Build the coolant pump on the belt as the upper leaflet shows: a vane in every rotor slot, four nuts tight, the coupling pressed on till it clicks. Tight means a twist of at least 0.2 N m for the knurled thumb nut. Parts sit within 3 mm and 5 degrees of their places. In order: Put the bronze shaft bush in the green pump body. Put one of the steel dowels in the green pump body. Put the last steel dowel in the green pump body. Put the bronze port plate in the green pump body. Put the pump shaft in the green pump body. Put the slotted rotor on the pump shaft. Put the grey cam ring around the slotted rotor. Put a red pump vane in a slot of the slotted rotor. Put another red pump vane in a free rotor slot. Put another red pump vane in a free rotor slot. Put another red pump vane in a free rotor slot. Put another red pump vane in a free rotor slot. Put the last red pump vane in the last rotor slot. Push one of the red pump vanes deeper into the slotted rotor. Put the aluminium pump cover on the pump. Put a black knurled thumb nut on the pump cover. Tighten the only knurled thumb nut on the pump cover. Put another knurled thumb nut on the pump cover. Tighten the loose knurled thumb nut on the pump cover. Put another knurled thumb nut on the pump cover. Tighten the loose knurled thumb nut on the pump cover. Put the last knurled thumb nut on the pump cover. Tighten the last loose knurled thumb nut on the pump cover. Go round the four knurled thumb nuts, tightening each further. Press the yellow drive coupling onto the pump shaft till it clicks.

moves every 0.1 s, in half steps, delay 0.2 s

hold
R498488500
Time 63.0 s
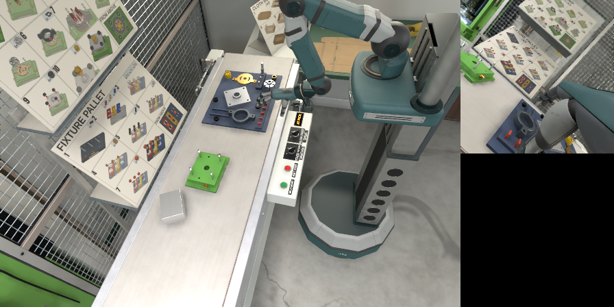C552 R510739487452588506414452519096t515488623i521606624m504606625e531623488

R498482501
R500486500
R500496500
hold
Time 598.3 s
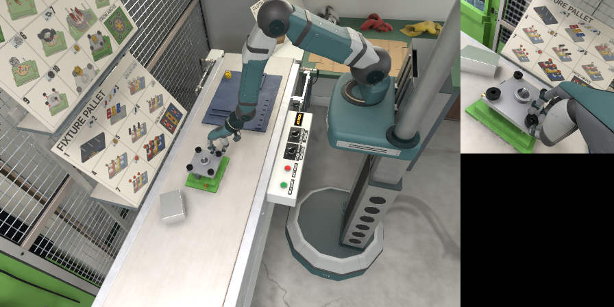C552 R455746438493597479404500529011t508534622i526562625m503558624e513611444

hold
Rt518534483i494476489m502486493
Rt515529488i495481492m502488494
R499500498t506511497i500491497m501495498
R497498493t498500500i506499500m498501500
Rt498498500i503501500m498503500
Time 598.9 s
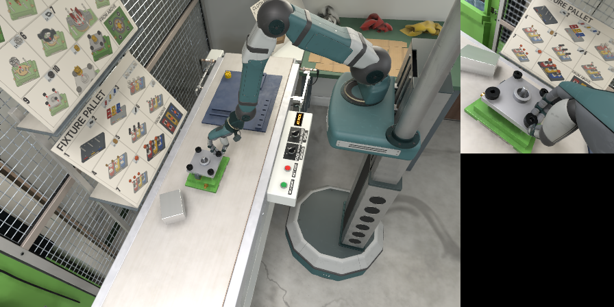C552 R455746439493597479404500529013t510533623i518564625m505558624e513611445

R497498495t499496499i502504500m499505500
R499488498t504491500i501508499m500511500
R499474498t507491501i500506500m502512501
R495460495502494499500t508493502i499503500m503508501
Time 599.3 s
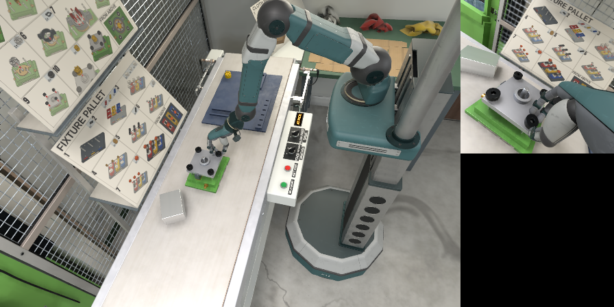C552 R454745438493597478404500529021t507529623i525567626m503562624e514611444

R487452493507490497500t504498501i499500500m503502500
R476460488513482497500t501501501i499499500m502499500
R465478482517474496500t500502500
R462492477519470496500
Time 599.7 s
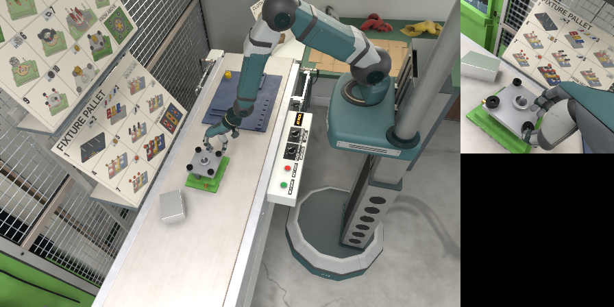C552 R452737437495598481403500524035t515521624i524571625m506571625e518605443

R463498475519470498500
R465500475519470498500
R465500475518468500500
R462498477518470502500
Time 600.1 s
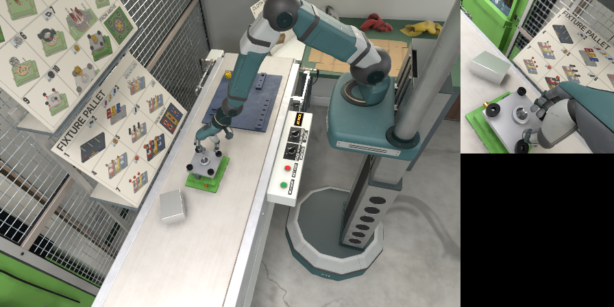C552 R445735433500600494400500503033t515523624i524571625m507571625e516607441

R462500477518470502500
R465500475519470505500
R465500475519470506500
R464502477519470506500
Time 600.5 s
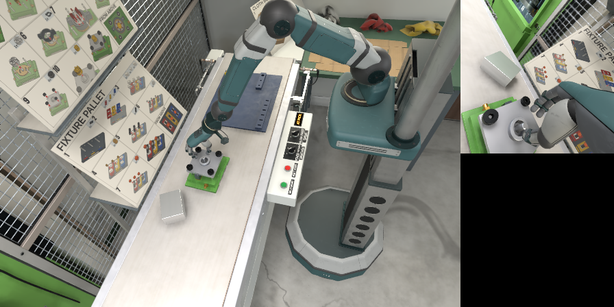C552 R438735429499600506401500484033t515523624i524571625m507571625e515609439

R464504477519470506500
R467518476519472508500
R468532478517474508500
R479544485511484505500
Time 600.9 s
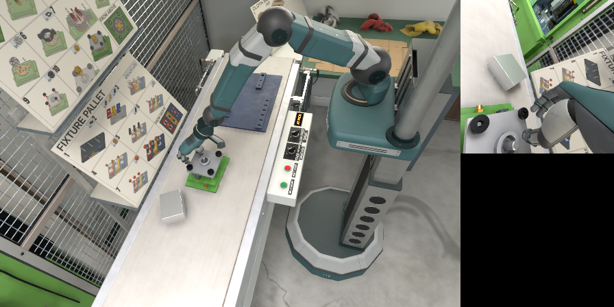C552 R429736425491597521408500460033t515523624i524571625m507571625e511615435

R491548494
R500534498
R502514500500500502500
hold
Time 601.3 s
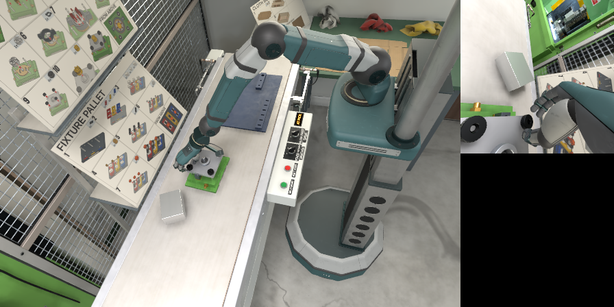C552 R425745422486596526413501451033t515523624i524571625m507571625e508623433

hold
Rt500504500i500495500m500496500
Rm500495500
Rt500504500i500494500
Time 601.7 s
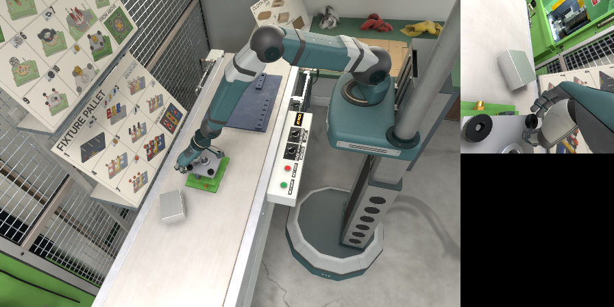C552 R426746422486596526413500451033t515523624i524571625m507571625e508623433

Rt500504500i500494500m500495500
Rt500504500i500494500m500495500
Rt500504500i500499500m500495500
R500500500t501512497i499493498m499495498
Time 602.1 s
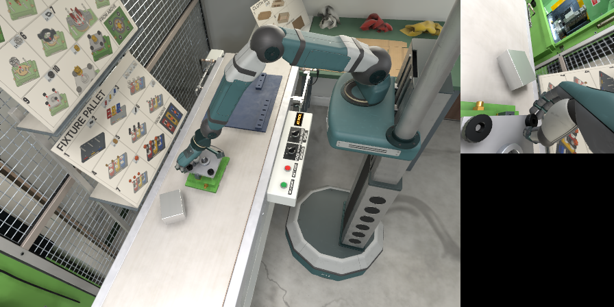C552 R425746422486596526413500451021t515528624i524564626m507564626e508623433

Rt503527490i497486495m499488494
Rt503532486i497483493m499486492
Rt503527489i498486495m500488494
Rt502528489i498484495m499486494
Rt502529489m499485494
Rt502530488
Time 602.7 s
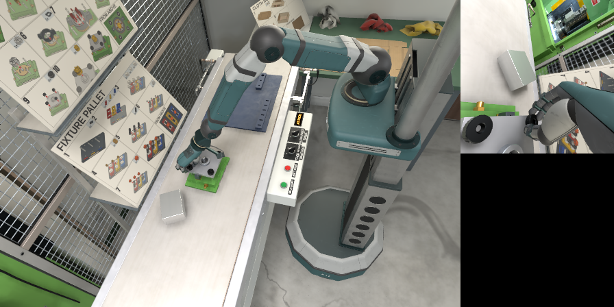C552 R426746422486596526413500451017t516531624i524561625m506563625e508623433

Rt503534485i496483493m500484493
Rt503536484i496483493m500483492
R497500503493510496500t504538481i496481492m500481491
R497498503485520492500
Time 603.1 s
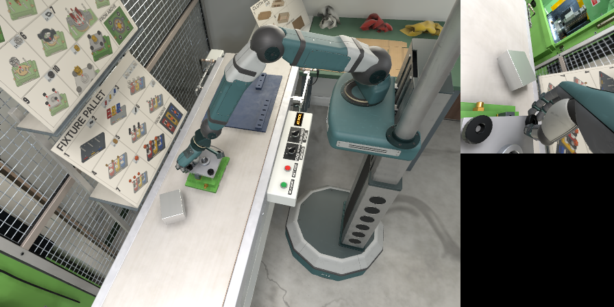C552 R426746422486596525413500451016t516530624i525560625m506563625e508623433

R497498505481526492500
R497498505481526492500
R497498505481528494500
R499500506481528495500
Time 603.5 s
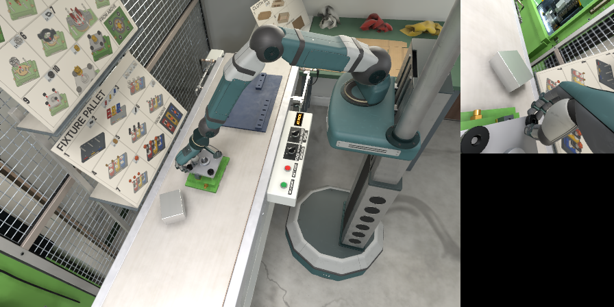C552 R425746422494599516406500466016t515531624i526559625m508563625e507623434

R499500506481530495500
R498500508479530495500t508539481i495485493m496479490
R498500508478530497500
R498500508480530497500t512538481
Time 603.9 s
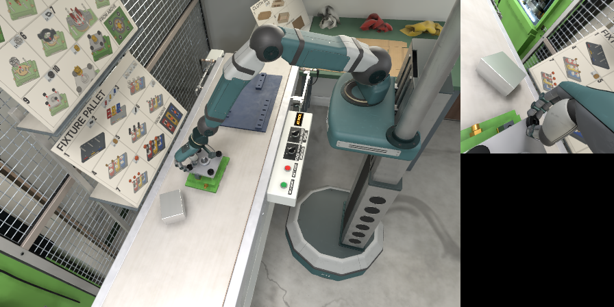C552 R425746422499600502401500486015t510531624i526557625m507564625e507623435

R498498510480530499500
R498498510479530501500i495484493
R498498510479530503500
R498498510479528503500t515535483i494482492m504480490
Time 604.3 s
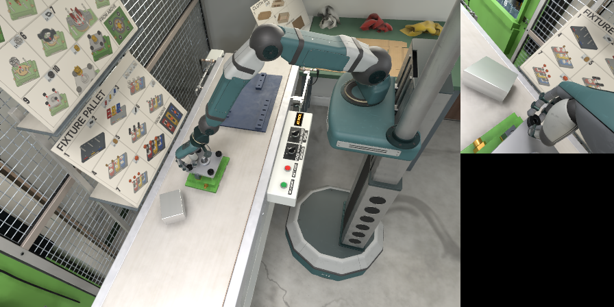C552 R426746422499599488400500506012t508533623i526558625m501562625e507623436

R499498506485518501500t516535482i493480490
R497498503494508501500
hold
Rt517537482i499476490m503483491
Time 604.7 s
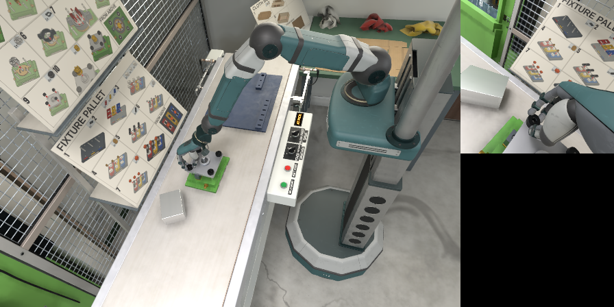C552 R425746423496598478402500519014t508532623i521563626m502561624e507623437

Ri501476490m503485492
hold
hold
R500500498500500500500 B500500500
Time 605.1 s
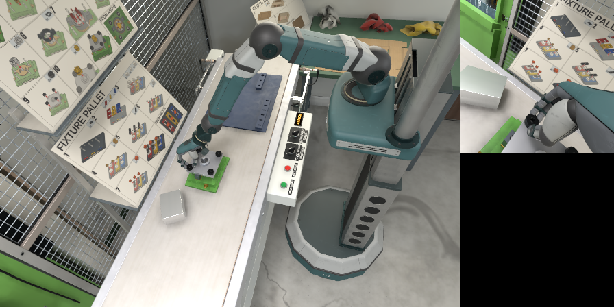C552 R425746424496597478402500520015t511532623i520563626m506560624e507623437

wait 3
Rt514535484i500477490m498487493
R501498496t507517495i500490497m499494497
Rt500499500i499501500m501500500
Rt500497500i498503500m501503500
